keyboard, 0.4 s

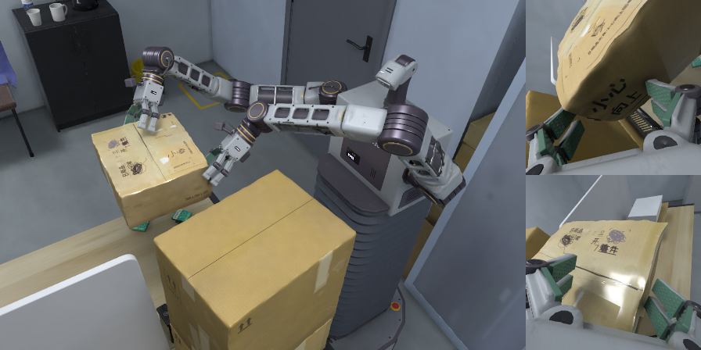R -348 865 1105, -23 65 -73, -57 52 64, 112. L -129 919 977, -68 61 -41, -17 42 89, 107. Camera 1468, 2 68 73, 100 -3 0

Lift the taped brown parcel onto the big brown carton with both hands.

R> d28 r82 s23 k1 q3 j1 x1 L> d32 r80 s14 q3 j1 x7
